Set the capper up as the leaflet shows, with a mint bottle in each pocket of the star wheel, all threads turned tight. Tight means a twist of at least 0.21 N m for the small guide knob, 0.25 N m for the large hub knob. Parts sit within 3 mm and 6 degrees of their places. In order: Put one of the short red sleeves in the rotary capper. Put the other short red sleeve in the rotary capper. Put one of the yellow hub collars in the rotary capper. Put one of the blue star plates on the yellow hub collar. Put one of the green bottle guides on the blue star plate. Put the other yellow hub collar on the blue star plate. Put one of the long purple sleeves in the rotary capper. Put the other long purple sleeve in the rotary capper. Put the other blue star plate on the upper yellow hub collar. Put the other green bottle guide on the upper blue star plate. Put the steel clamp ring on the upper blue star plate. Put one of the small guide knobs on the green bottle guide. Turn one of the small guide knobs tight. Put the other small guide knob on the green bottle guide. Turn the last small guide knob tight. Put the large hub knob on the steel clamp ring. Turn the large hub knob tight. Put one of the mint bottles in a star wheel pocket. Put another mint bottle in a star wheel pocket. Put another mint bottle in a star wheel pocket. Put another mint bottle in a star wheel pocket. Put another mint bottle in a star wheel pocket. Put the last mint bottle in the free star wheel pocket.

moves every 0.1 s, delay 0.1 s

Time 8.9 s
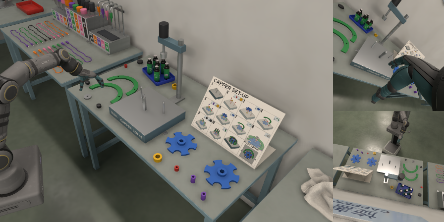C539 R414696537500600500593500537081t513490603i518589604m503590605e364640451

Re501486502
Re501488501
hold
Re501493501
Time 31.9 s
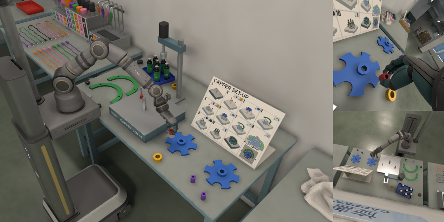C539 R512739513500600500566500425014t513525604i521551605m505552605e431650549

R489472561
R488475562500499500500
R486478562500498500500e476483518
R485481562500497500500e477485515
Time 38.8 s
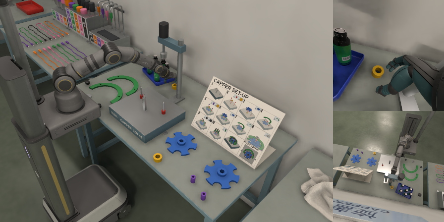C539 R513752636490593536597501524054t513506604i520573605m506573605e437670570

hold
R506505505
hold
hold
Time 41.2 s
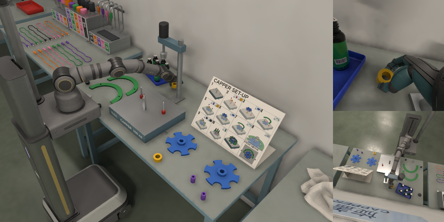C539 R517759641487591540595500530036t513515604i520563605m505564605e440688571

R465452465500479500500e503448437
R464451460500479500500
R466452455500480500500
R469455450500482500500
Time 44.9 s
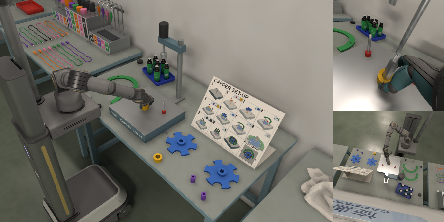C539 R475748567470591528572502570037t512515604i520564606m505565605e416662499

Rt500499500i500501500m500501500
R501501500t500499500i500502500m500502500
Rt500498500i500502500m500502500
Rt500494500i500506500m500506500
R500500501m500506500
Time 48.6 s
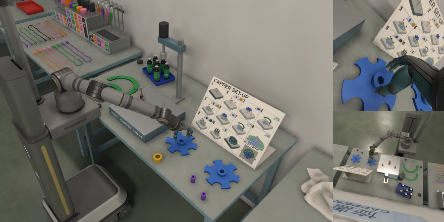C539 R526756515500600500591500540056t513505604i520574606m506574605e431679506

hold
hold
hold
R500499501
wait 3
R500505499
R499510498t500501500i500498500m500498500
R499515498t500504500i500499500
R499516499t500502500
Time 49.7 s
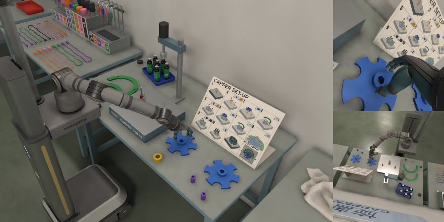C539 R526757515500600500591500540056t513505604i520573606m506574605e432680506

R500514500t500505500i500496500m500495500
R500510500t500505500m500495500
Ri500496500m500495500
Rt500504500i500495500m500495500
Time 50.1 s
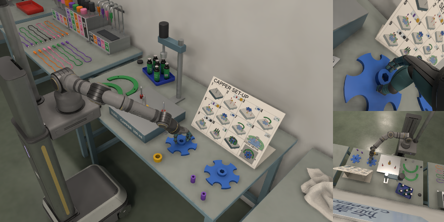C539 R526762514500600500591500540047t513510605i520570606m506569605e432683506

Rt500504500i500495500m500495500
Rt500499500i500495500m500495500
Ri500494500m500499500
Rt500506499i499497499m500497499
Rt501520497i499494499m500493498
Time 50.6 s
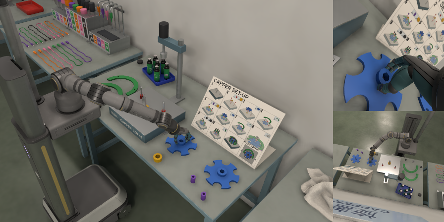C539 R526763514500600500591500540040t513511605i520564606m505564606e432684506

Rt502529493i499490497m499489496
R500493501t502522495i499491498m500491497
R500481501500501500500t502521495i499488498m500489497
R500463502t502521495m500488497
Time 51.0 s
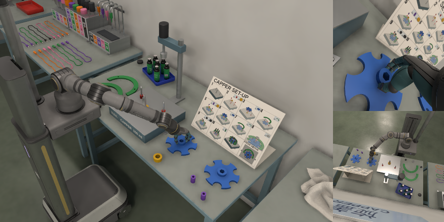C539 R526763514500600500591500541036t513515604i520564605m505563605e432683506

R499447503500503500500t502522495
R497436507500503500500t502524494i498487498
R495431513500504500500t502527493i498486497m499486496e485454505
R491435523500504500500t503530491i498484496m499485495
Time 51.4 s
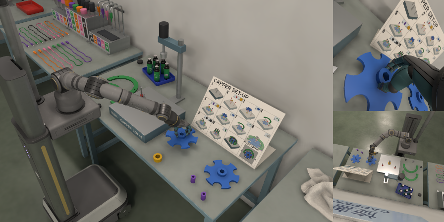C539 R526748515500600500592500538036t513514604i520564605m505563605e430673507

R487442536500505500500
R482454548500505500500
R477465557500504500500
R474474562
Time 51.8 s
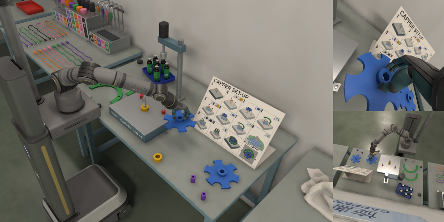C539 R522729525500600500594500533036t513514605i520563605m505562605e424657511

R473479564
R473482565500499501500
R473484565500497501500
R472485565500496501500
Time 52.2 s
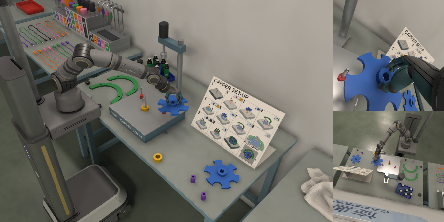C539 R513721545500600500595500531036t513514605i520563605m505562605e418643522

R472485566500495500500
R472486565500494500500
R473486565501494500500
R476487558501495500500
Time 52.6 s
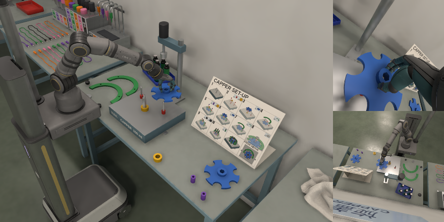C539 R504716566500600500593500536036t513514605i520563605m505562605e413636532

R480489549
R486493534
R492496518
R497498507
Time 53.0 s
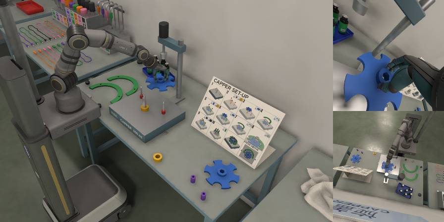C539 R496712583500600500592500540036t513514605i520563605m505562605e409633540

Rt502530490
hold
hold
hold
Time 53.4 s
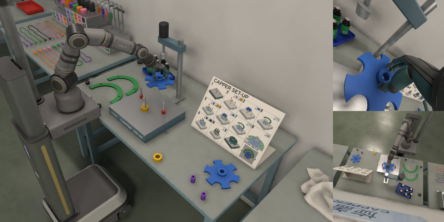C539 R495712585500600500592500540035t513515604i520563605m505562605e408633541

hold
hold
R501500500
hold
hold
R500500500
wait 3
B491501500
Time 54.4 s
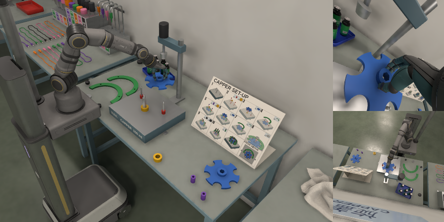C539 R496712585500600500592500540035t512515604i520563605m505562605e409633541

B476501501
B459500501
B449500502
B446500502
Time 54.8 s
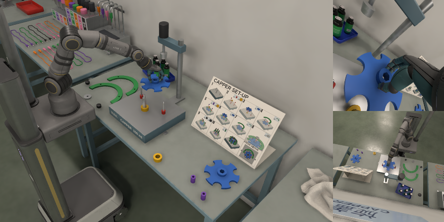C539 R488713578500600500591500540035t512515604i520563605m505562605e402633535

B452500502
B464500501
B482500500
hold
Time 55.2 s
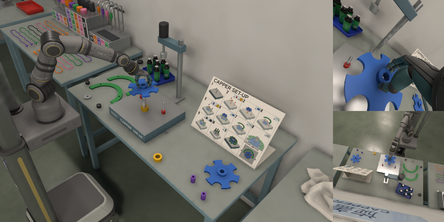C539 R474712566500600501591499541035t512515604i520563605m505562605e389633522

hold
hold
hold
hold
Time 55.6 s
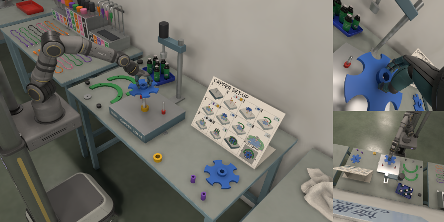C539 R475712566500600500591500541035t512515604i520563605m505562605e388633521

hold
R501508501
R501517501500501500500
R501525501
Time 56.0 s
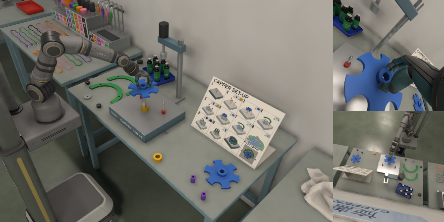C539 R475713566500600500591500541035t512515604i520563605m505562605e388633521

R501527501
R501525500
R501523500
R500520500
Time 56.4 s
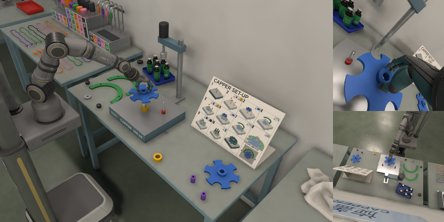C539 R475722567500600501592500540035t512515604i520563605m505562605e392635523

R500518500
R500518500
R501521500
R500526500
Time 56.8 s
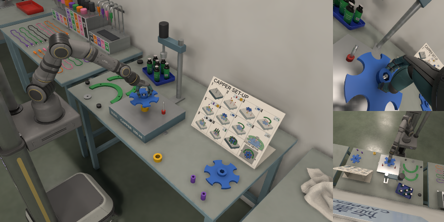C539 R475729567500600501592500540035t512515604i520563605m505562605e394636524

R500531500
R500531500
R500530500t501523495i499488498m500489497
R500521500t500508499i500496499m500496499
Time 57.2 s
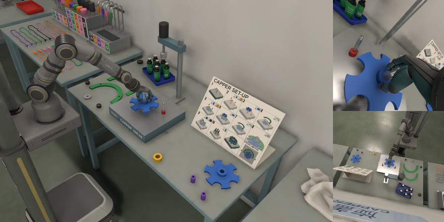C539 R475739567500600501592500540035t512515604i520563605m505562605e398639528

Rt500499500i500501500m500501500
R500504500m500501500
Rt500499500i500502500m500502500
Rt500498500i500502500m500502500
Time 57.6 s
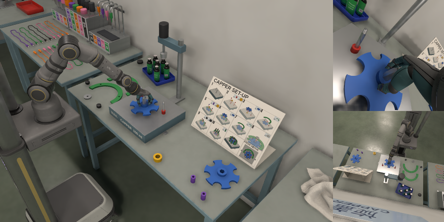C539 R475743567500600501592500540040t512512604i520565605m505564605e401641531

Rt500494500i500506500m500505500
Rt501493500i500507500m500507500
Rt501496500i500504500m501507500
Rt500499500m501506500
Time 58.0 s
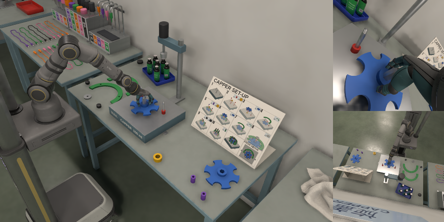C539 R475743567500600500592500540051t512507605i520571605m505570605e401641531

R500495500t500501500
R500486500
R500473500m500499500
R500460500m500497500
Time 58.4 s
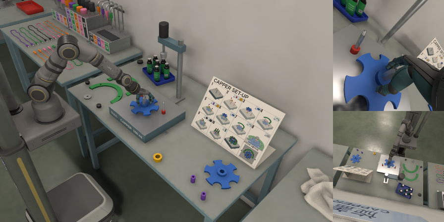C539 R475740567500600501592499540053t513507604i520572605m506574605e400640530

R500456500
R500459500
R500470500
hold
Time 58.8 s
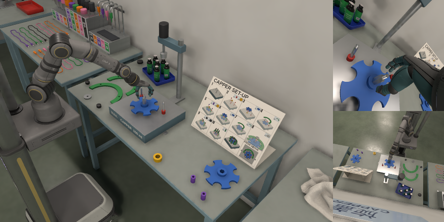C539 R475727567500600500592499540052t513507604i520572605m505571605e395636525

hold
hold
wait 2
Rt500498500i499502500m500496499
Rt500493501i497508501m499484491
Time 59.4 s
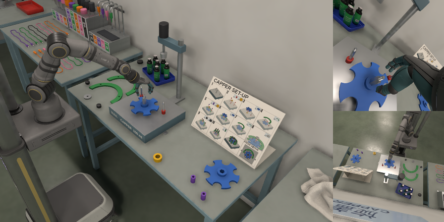C539 R475724567500600500592500540052t513507604i520572605m505571605e393635524

Rt500487500i495514500m499469474
Rt500485498i495513498m500471463
Ri495509498m501484468
hold
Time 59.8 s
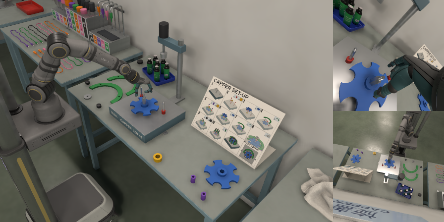C539 R475724567500600500592500540055t513495605i516585605m504541581e393635524

hold
hold
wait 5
R497499512500497500500t500503501i500497501
R493501526500493500500t500504502i500496502
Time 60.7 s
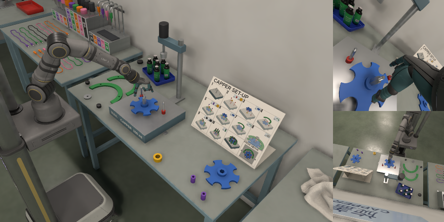C539 R475724567500600500592500540060t513490603i513589604m505537563e393635524

R488505544500489500500
R485512555500486500500t500504501i500496501
R483516563500486500500t500508502i500493502m500500499
R482519566500486500500t500502500i500500499
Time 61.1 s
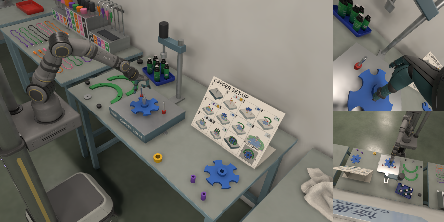C539 R471726578500600500587500549053t512494604i513583606m505537563e394636527

R482520567500488500500t500503497i500500498
R481521566500490500500
R481521566500493500500t500503495e507517541
R481521565t500504494i500497494
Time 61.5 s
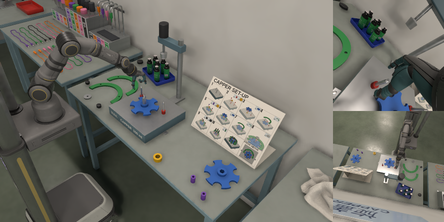C539 R465732599500600500579500561046t513499603i513579606m505537562e399641538

R481521565500498500500t500505494i500496494
R481520566t500505493i500497494
R481520566t500504495i500497494
R482520566500499500500t500504495i500496494
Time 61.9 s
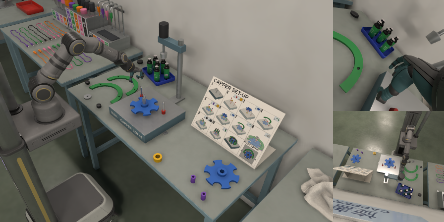C539 R459739621499600500577501564038t513505596i513575599m505537562e399647553

R482522566t500503497i500496494
R482523565501498499500t500502499i500498499
R482527563501498499500t500508499i500492499m500500499
R483530559t500504499i500496499m500500501
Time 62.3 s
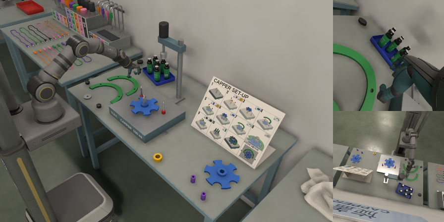C539 R452746643499600499576501565032t513509592i513570593m505537562e398659568

R487533546500499500500m500500501
R491531531t500501499i500498498
R496522516t500499500i500500499
hold
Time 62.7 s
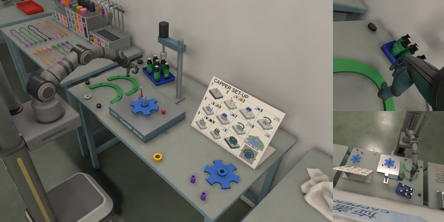C539 R447757660500600499575501566025t513514591i513566591m505537563e396676578

R500503501t500499500
hold
hold
hold
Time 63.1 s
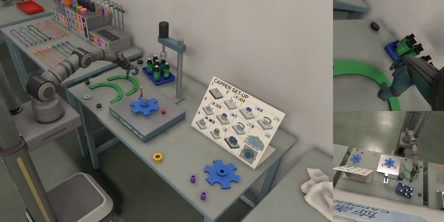C539 R447760661500600499575501566026t513513591i513566591m505537563e395680579

hold
hold
R501499499
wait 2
R502504500
R502509500500499500500
R502515500
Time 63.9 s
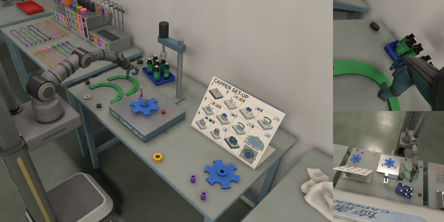C539 R447760661500600500575500566026t513513591i513566591m505537563e396680579

R501518500
R501518500
R500518499
R500513499
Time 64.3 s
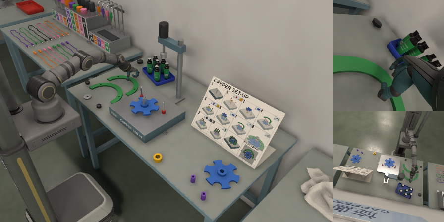C539 R447765661500600499575501567026t513513591i513566591m505537563e396685580

hold
hold
Rt500503500i500498501
Rt501505500i501495501
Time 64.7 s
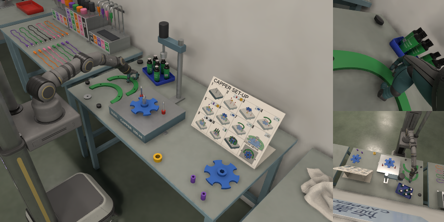C539 R447769661500600500575500567026t513513591i513566591m505537563e396687580

hold
Ri501495500
Ri500495500
Rt500501500i500495500
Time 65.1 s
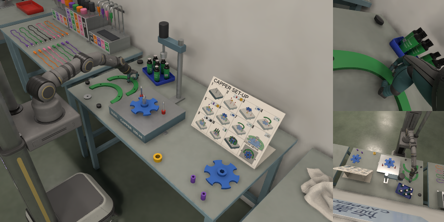C539 R447769661500600500575500567019t514517591i514561592m505537563e396687580

Rt500503500i500497500
Rt500500499i500498499
Rt500503499i501496498m500500498
Rt500506498i501493497m500500497
Ri501493497
Rt501508498i502491497m500500497
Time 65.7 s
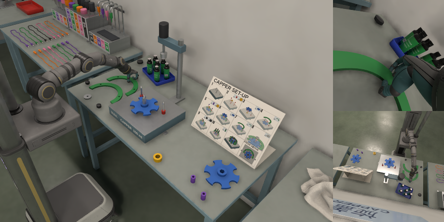C539 R447769661500600500575500567015t514519590i514557591m505537561e396687580

hold
Rm500500497
hold
hold
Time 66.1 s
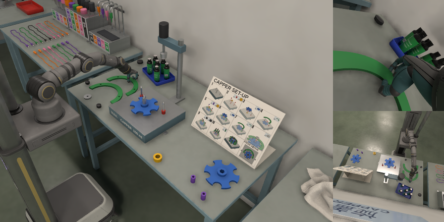C539 R447769661500600499575500567015t514519591i515557592m505537558e396687580

R501490500m500500498
R501480500
R501469499
R501463498500499500500m500500498
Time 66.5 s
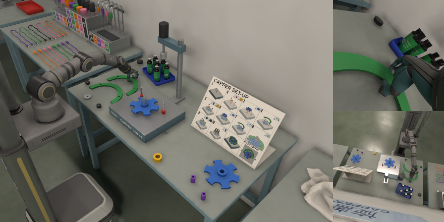C539 R447766661500600500575500567015t514519591i515557592m505537555e396685580

R505453493500498500500
R510444486e510459480
R516439476500498501500e512454473
R521439468e512455468
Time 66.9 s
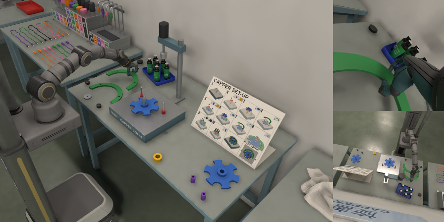C539 R449753660500600500574500568015t514519591i515557592m505537554e397675577

R526443461500500501500m500501499e511459465
R530447456
R532451453499502501500
R533455450
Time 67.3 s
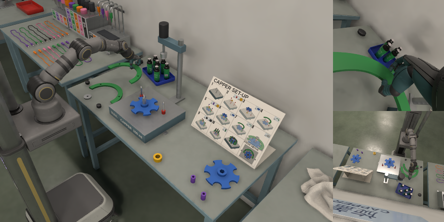C539 R457734649500600500573500568015t514519591i515557592m505538553e401660566

R534459448499502501500
R535463445
R536469443
R536476440499500501500
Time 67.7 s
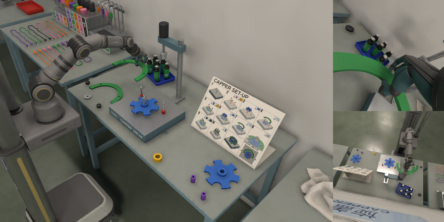C539 R468720632499600499575501567015t514519591i515557592m505538553e403652553

R537486438499499501500
R537495437
R538503436
R537509437499500501500
